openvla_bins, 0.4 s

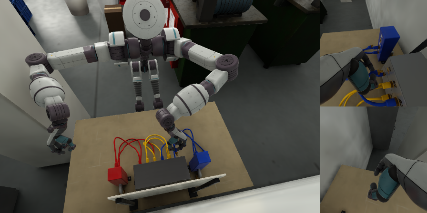R -511 254 853, 42 80 43, -91 35 23, 16, tips 24 32 133, 26 83 135, 9 55 92. L 92 268 939, -20 89 40, -89 0 -45, 1, tips 24 -42 133, 27 -71 136, 9 -56 78. Base. Camera 1069, 3 -56 -83

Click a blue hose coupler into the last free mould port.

128 128 128 128 128 128 36 128 128 128 128 128 128 128 128 128 129 134 126 128 128 128 0 128 128 128 128 128 128 128 128 128 128 128 128
